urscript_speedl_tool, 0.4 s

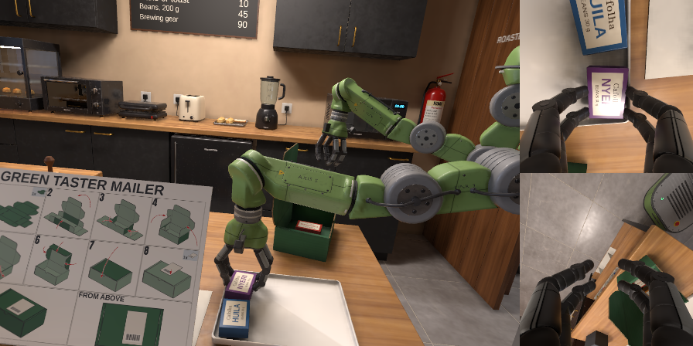R 272 263 1136, -12 99 -3, 46 3 -89, 34, tips 18 -25 146, 18 25 146, -18 25 147, -18 -25 146. L -5 434 626, 0 100 0, -98 0 18, 49, tips 19 33 146, 18 -32 146, -18 -32 146, -18 33 146. Base. Camera 1243, 2 28 96, 100 -8 0

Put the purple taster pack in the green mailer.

speedl(in_tool([0.000, 0.000, 0.000, 0.00, 0.00, 0.00]), a=5) # right
rq_move(186) # right
set_thumb([0.000, 0.000, 0.000]) # right
set_index([0.000, 0.000, 0.000]) # right
set_middle([0.000, 0.000, 0.000]) # right
set_ring([0.000, 0.000, 0.000]) # right
speedl(in_tool([-0.052, -0.068, -0.173, 0.01, 0.01, -0.46]), a=5) # left
rq_move(186) # left
set_thumb([0.000, 0.000, 0.000]) # left
set_index([0.000, 0.000, 0.000]) # left
set_middle([0.000, 0.000, 0.000]) # left
set_ring([0.000, 0.000, 0.000]) # left
set_base([0.000, 0.000, 0.000])
